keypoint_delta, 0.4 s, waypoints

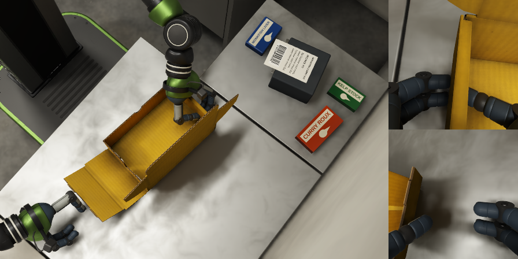R -260 1204 93, 68 73 10, -42 49 -76, 46, tips 0 -32 129, 12 31 130, -12 31 131. L 26 1237 355, 42 80 -43, -70 -1 -71, 4, tips 0 11 128, 12 -10 129, -12 -10 129. Base. Camera 2030, 1 97 25, 100 -1 0

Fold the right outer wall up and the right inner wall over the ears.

R540480530498502497502498503t500500501i500500501m500500500 L497513501505498501499498495t500486491i500509495m500511494 B500501500
